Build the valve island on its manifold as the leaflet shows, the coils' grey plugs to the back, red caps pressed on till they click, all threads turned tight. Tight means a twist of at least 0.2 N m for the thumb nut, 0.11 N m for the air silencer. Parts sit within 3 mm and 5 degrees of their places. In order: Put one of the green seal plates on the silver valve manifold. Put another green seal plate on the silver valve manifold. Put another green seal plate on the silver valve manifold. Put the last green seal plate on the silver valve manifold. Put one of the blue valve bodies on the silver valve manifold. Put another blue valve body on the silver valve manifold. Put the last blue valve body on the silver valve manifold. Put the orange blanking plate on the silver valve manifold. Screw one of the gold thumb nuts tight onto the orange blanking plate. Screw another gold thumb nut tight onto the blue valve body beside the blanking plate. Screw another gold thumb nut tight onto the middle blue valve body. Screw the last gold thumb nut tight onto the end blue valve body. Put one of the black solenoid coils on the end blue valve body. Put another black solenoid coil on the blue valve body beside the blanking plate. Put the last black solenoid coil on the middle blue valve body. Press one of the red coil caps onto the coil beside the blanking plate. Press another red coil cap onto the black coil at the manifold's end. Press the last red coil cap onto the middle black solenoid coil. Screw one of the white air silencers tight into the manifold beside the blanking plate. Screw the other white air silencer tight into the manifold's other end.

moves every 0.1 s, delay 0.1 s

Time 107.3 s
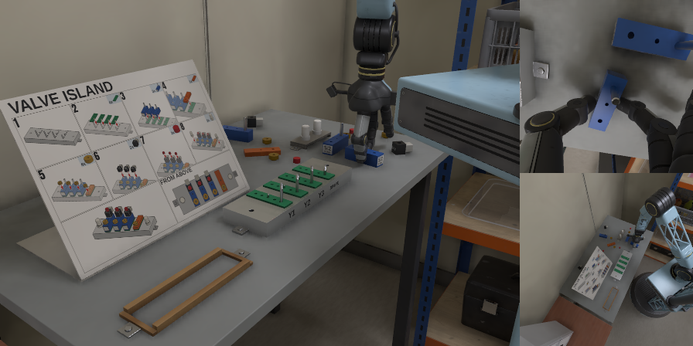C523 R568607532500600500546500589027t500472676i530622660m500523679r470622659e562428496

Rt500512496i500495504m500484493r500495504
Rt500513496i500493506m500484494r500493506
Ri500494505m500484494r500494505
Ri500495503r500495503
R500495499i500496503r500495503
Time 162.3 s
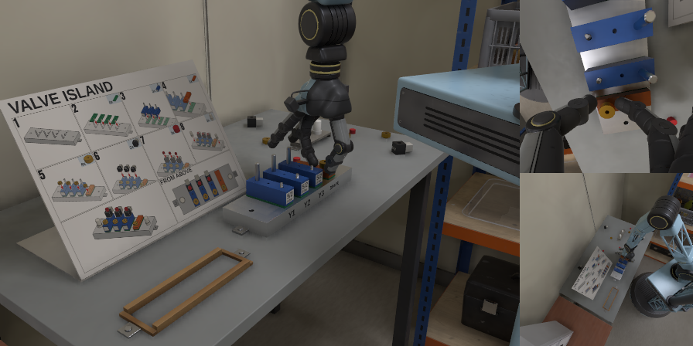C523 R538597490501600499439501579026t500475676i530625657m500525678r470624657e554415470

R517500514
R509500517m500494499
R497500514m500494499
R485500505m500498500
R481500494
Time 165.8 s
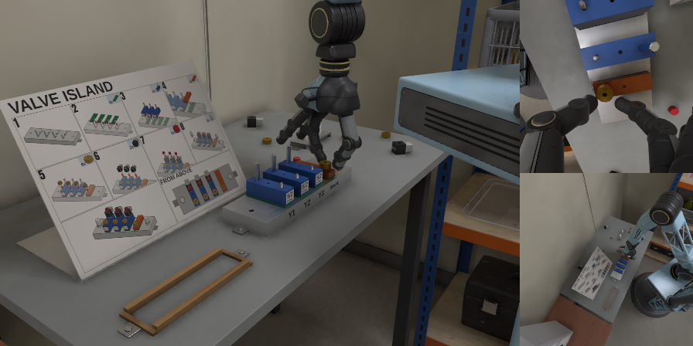C523 R540597496501600499439501579025t500474676i530625657m500522678r470624657e557416474

R485500488t500501500m500501500
R492500486t500504499
R498500490t500506499
hold
Rt500501500
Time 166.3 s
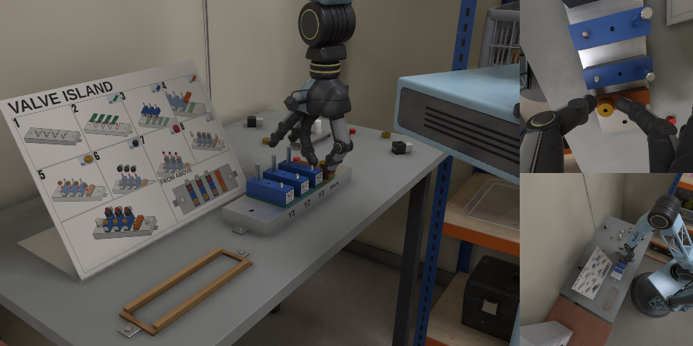C523 R536597491501600499439501579025t500475676i530625657m500523678r470624657e554415470

hold
hold
R507500498
R513501497
R517501504
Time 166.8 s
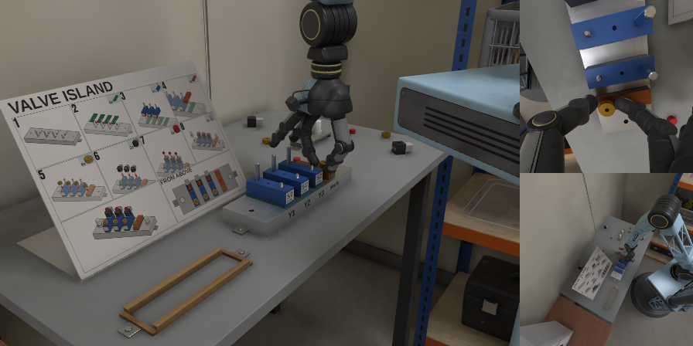C523 R538597491500600499439501579027t500475676i530625657m500526678r470624657e555415471

R517500513
R508500517m500494499
R497500514m500493499
R485500504m500498500
R481500494e484502486
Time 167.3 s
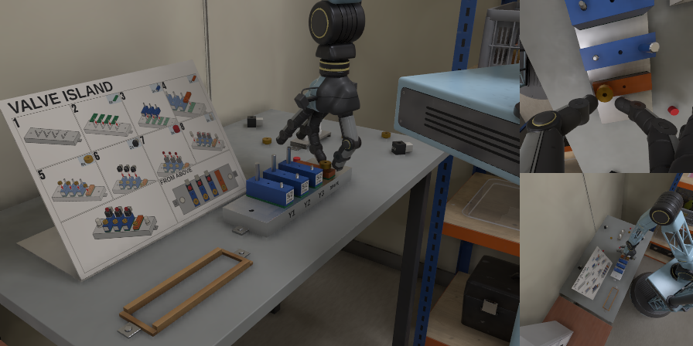C523 R540597496501600499439501579025t500474676i530625657m500522678r470624657e557416474

R483500487
R489500483t500504499
R504501488t500505499
R515500495
R520500506t500501500
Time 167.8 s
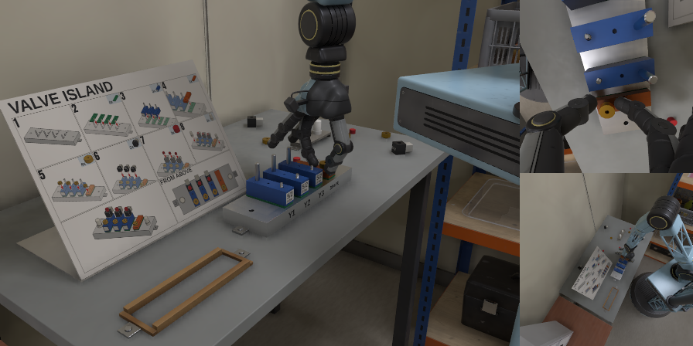C523 R538597490500600499439501579026t500475676i530625657m500524679r470624657e554415470

R518500513500500500500
R509500516
R497500514m500494499
R484500505m500498499
R480500494
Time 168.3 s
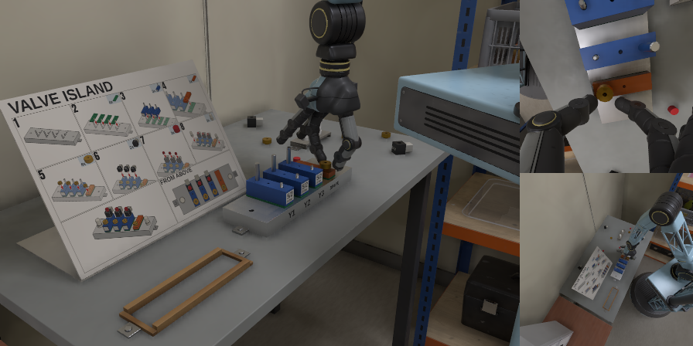C523 R540597496501600499439501579025t500474676i530625657m500522678r470624657e556416473

R483500486m500501500
R490500483
R504500488t500506498
R515500495t500503499
R520500506t500501500
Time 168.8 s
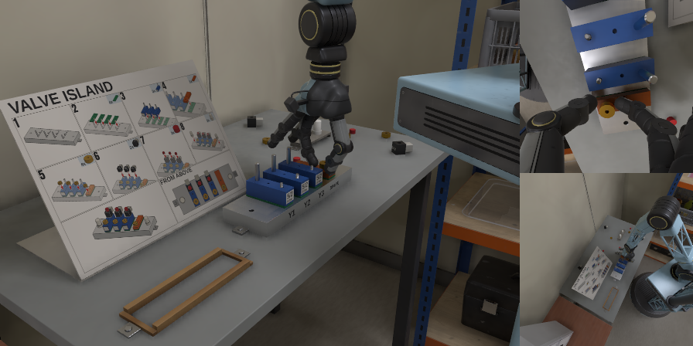C523 R538597490500600500439500579026t500475676i530625657m500525678r470624657e554415470

R517500514
R508500516m500494499
R497500514m500494499
R485500504m500498500
R481500494
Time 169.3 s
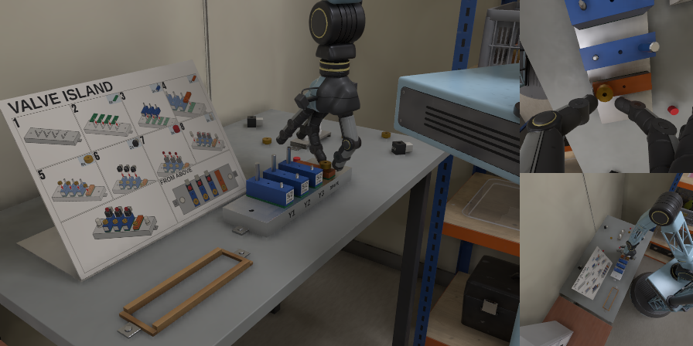C523 R540597496501600499439501579025t500474676i530625657m500522678r470624657e556416473

R483500486
R489500484
R503500488t500505498
R515500495
R520500506t500501500
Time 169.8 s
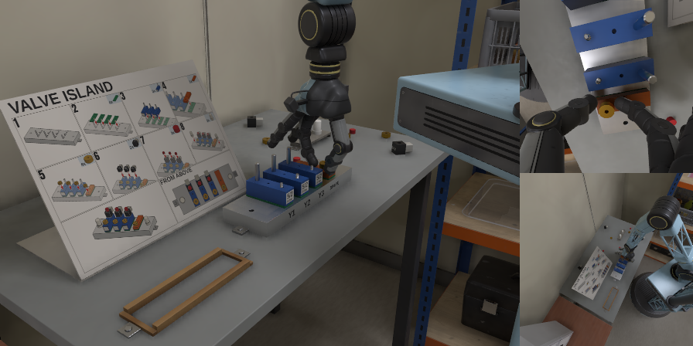C523 R538597490500600500439500579025t500475676i530625657m500524679r470624657e554415470

R518500514m500499499
R509501516t500499500m500495498
R497501514m500495498
R484500504m500498500
R480499494
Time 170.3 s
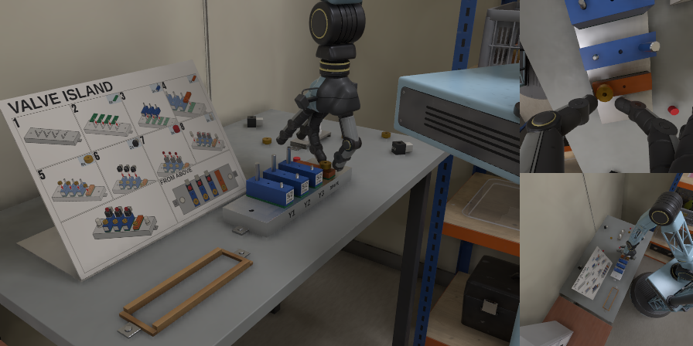C523 R540597496501600499439501579025t500474676i530625657m500523678r470624657e556416474

R483499485m500500501
R490500483t500505499
R504501488t500506499
R515500495t500503500
R520500506t500501500
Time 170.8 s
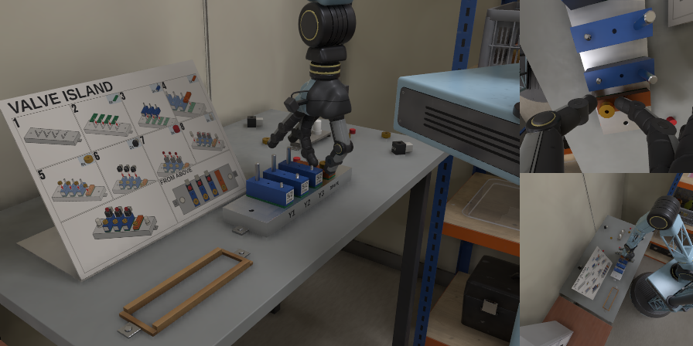C523 R538597490500600500439500579026t500475676i530625657m500524679r470624657e554415470

R518500514m500499499
R509501517m500495498
R497501514m500494498
R484500504m500498499
R481499494
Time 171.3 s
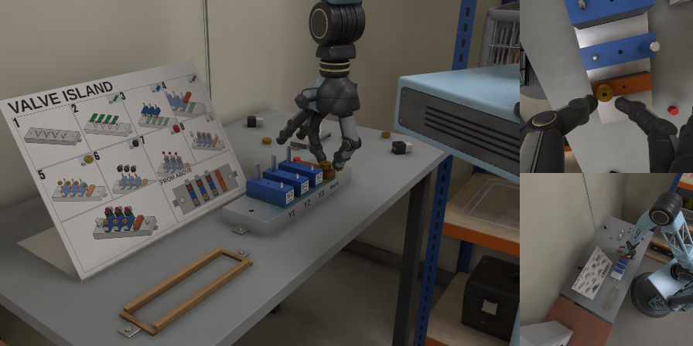C523 R540597496501600499439501579025t500474676i530625657m500522678r470624657e556416474

R483499486m500501501
R489500483m500501501
R503500487t500505499
R515500495
R520500506t500501500
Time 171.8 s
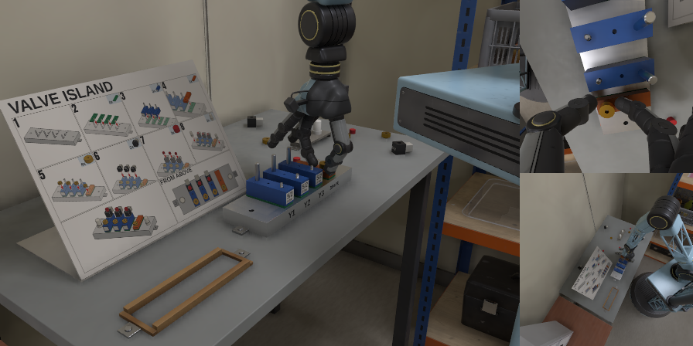C523 R538597490501600500439501579027t500475676i530625657m500525679r470624657e554415470

R517500514
R509500516m500494499
R497500514m500494498
R485500505m500498499
R480500495
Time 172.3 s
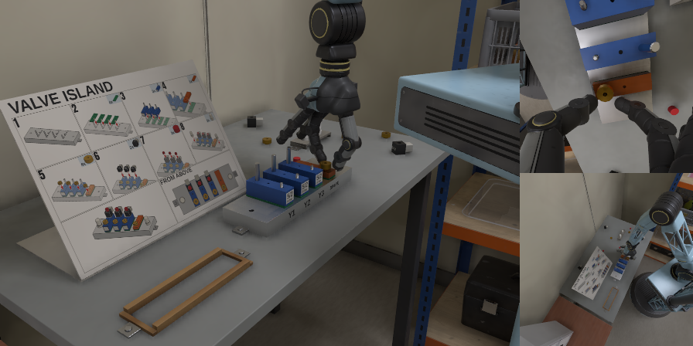C523 R540597496501600499439501579025t500474676i530625657m500522678r470624657e556416474

R483500486
R489500483m500501500
R503501487t500506498
R515500495t500503499
R520500506t500501499
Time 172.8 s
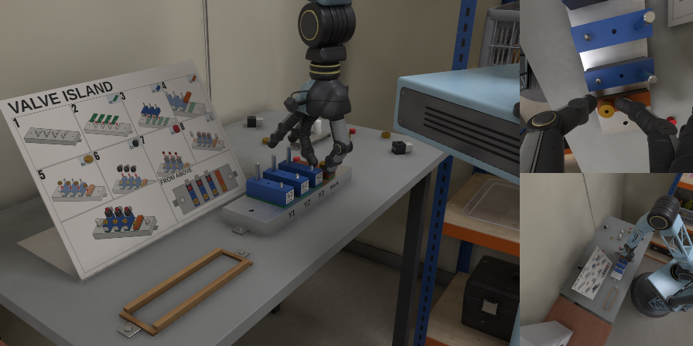C523 R538597490501600500439501579026t500475676i530625657m500524678r470624657e554415470

R518500514
R509500516m500494499
R497500514t500499500m500494499
R484500505m500498500
R480500494
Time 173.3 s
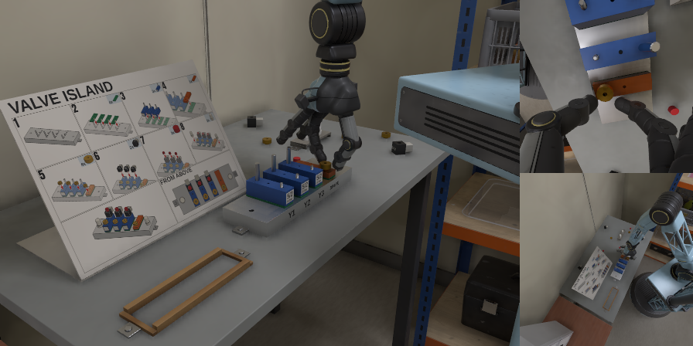C523 R540597496501600499439501579025t500474676i530625657m500522678r470624657e557416474

R483500486t500501500m500501500
R490500483t500505499
R504500487t500506499
R515499494t500503500
R519500506t500501500
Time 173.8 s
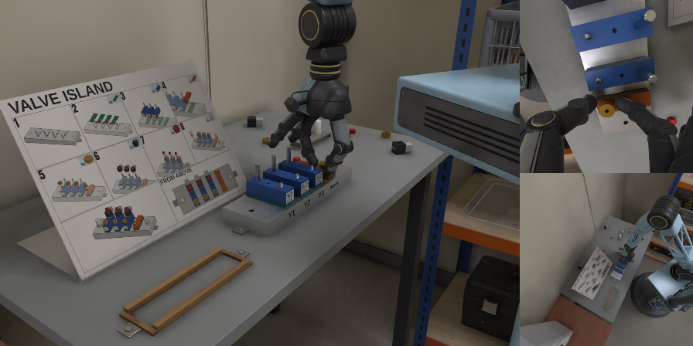C523 R538597490500600500439500579027t500475676i530625657m500525678r470624657e554415470

R517501514
R509501517m500494499
R497500514m500494499
R485500505m500498500
R481500495
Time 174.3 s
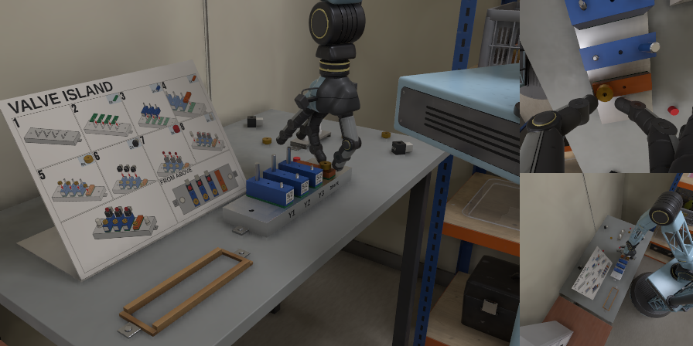C523 R540597496501600499439501579025t500474676i530625657m500522678r470624657e557416474

R485499488
R491500486
R498500490t500506499
Rt500504499
Rt500501500
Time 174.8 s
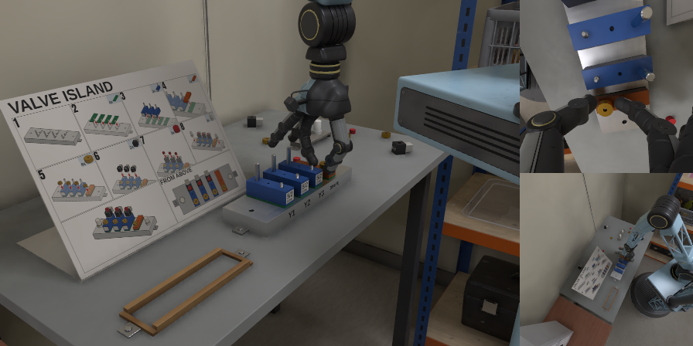C523 R536597491501600500439501579024t500475676i530625657m500523678r470624657e554415470

hold
hold
R507500497
R513500497
R517500504
R517500513
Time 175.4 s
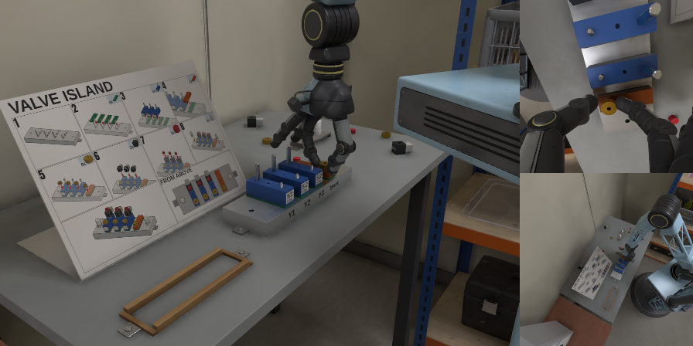C523 R539597491500600500439500579029t500475676i530625657m500527679r470624657e556415471

R508500517
R497500514m500494498
R485500505m500498499
R481500494
R484500486m500501500
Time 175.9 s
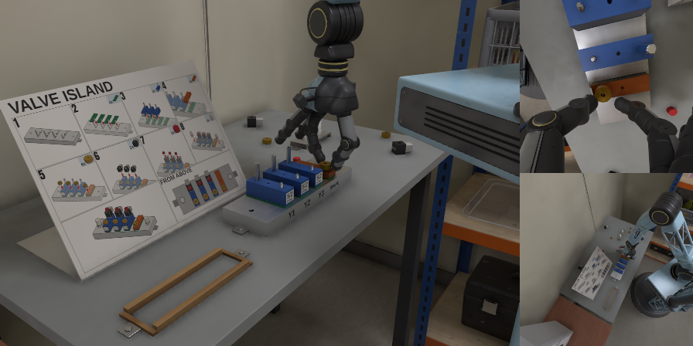C523 R539597496501600499439501579026t500473677i530625657m500522678r470624657e556416473

R489500483t500504499
R503500487t500505498
R515500495t500502499
R520500506
R517500514
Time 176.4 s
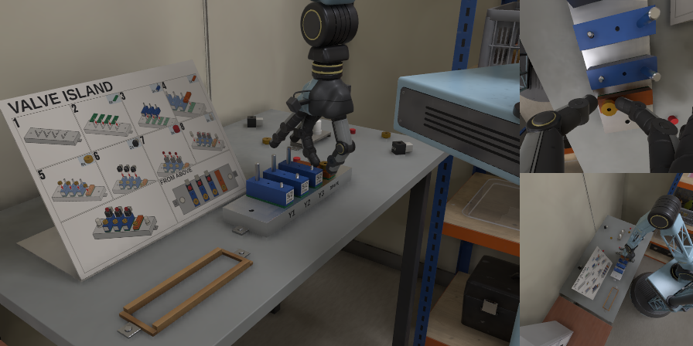C523 R539597490500600500439500579029t500475676i530625657m500527678r470624657e556415471

R509500517m500494499
R497500514m500493499
R485500505m500498500
R480500494e486502486
R483500486t500501500e487501484
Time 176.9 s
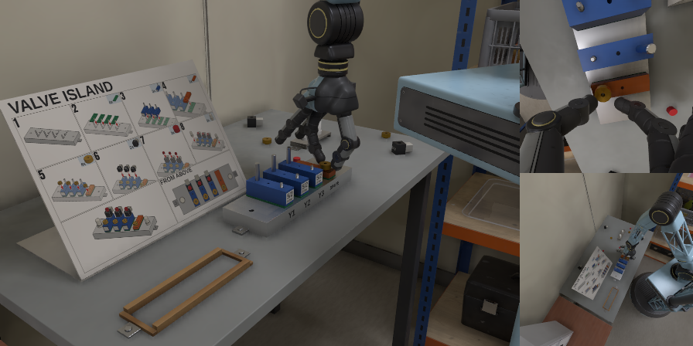C523 R539597496501600499439501579026t500473676i530625657m500522678r470624657e556416472

R489500483e491499486
R503500487t500505499e500498495
R515500495e507497504
R520500506t500501500e512498512
R517500514e512499515
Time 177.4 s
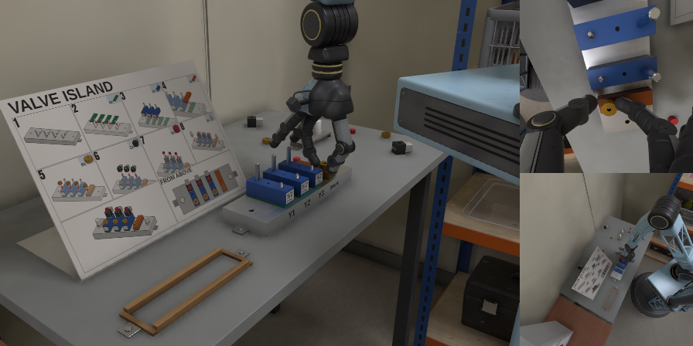C523 R539597491500600500439500579029t500475676i530625657m500527679r470624657e556415471

R509500516e507501511
R497500514m500494499
R485500504m500498500
R480500494
R483500486m500501500
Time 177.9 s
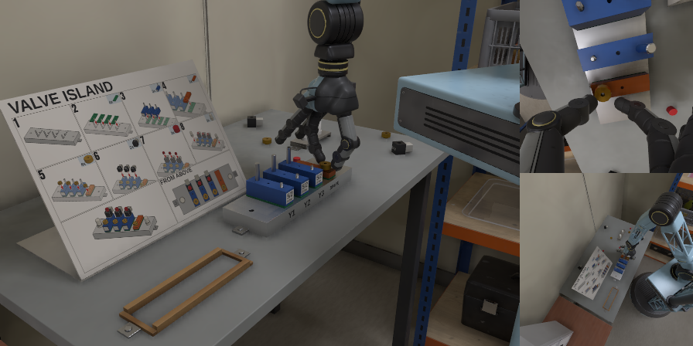C523 R539597495501600499439501579026t500472677i530625657m500522678r470624657e555416472

R490500484t500504499
R503500488t500506498
R515500494t500502499
R520500506
R518500514
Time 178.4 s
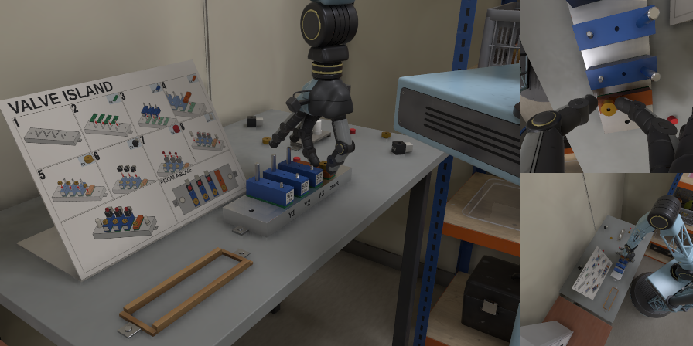C523 R539597490500600500439500579029t500475676i530625657m500527679r470624657e555415471

R509500517m500494498
R497500514m500494498
R484500504m500498500
R481500494
R485499487t500501500m500501501
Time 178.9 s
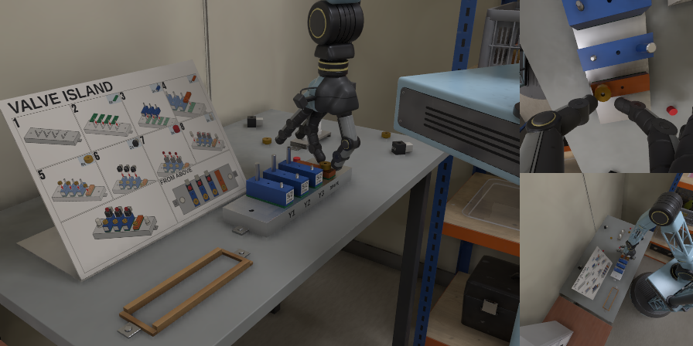C523 R539597496501600499439501579026t500472676i530625657m500522678r470624657e555416472

R493500487t500503499m500502500
R503500494500494501500
R510499502500487501500
R508498505500479500500
R503499502500474500500t500501500m500499500
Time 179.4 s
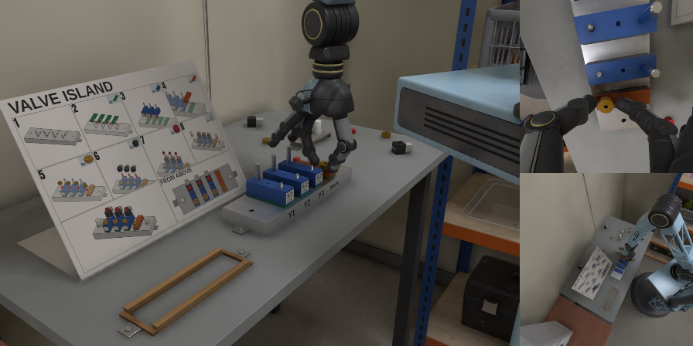C523 R539597493500600499430500571027t500474676i530625657m500524678r470624657e557415472

R500501500500476500500t500502500i500499501m500496499r500499501
R501502500500481500500t500501500i500500499m500499500r500500499
R501502501500490500500i500500499
Ri500501499r500501499
hold
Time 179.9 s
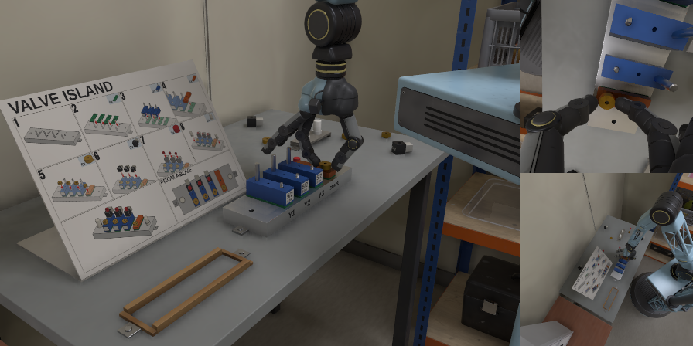C523 R539597493500600499411500546024t500475676i530624657m500523678r470623657e558415475

R500500499500500500500
hold
Rt500503500m500497500
R500500500500501500500t500504500m500495500
Rt500504500m500499500
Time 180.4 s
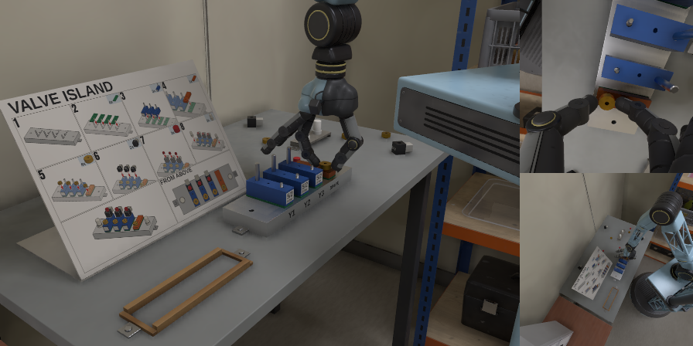C523 R539598493500600499411500546023t500476676i530625656m500522678r470625657e558415474

R500500500500501500500t500499500m500499499
R500501500500504500500t500510496i500496503m500482493r500497503
R500501500500510499500t500521491i500493506m500466484r500493506
R500501500499520499500t500523490i500493506m500465483r500493506
R500501500500532500500t500523490i500492506m500465483r500492506
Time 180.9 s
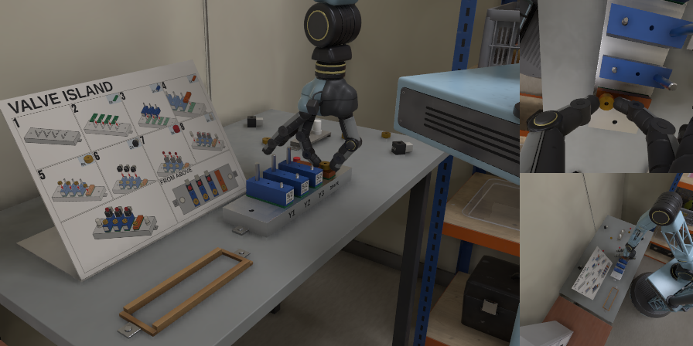C523 R539598493501600499416501554017t500478675i530620660m500519677r470620661e556416473

R501501500500541500500t500522491i500492506m500467484r500492506
R500500499500545500500t500522490i500492506m500466483r500492506
R500500500500541500500t500525488i500492505m500462480r500492505
R500500500500533500500t500528486i500492505m500458476r500492505
R500501500500526500500i500492505r500492505
